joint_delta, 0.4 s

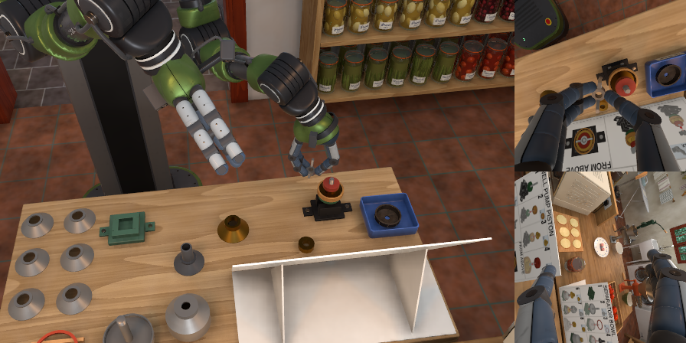R joints -26 65 62 18 -107 28, 792 159 484, 75 34 -57, 65 -21 73, 126, tips 0 -75 146, 12 74 147, -12 74 147. L joints 14 12 102 -26 -83 -141, 554 390 135, 1 -1 -100, 54 84 0, 11, tips 0 14 146, 12 -14 147, -12 -13 147. Torso joints 719. Camera 1242 58 968, -64 19 -74, 30 95 -1

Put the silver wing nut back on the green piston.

R500499504501498501500 L535554427499521498489t500494497i500505498m500505498
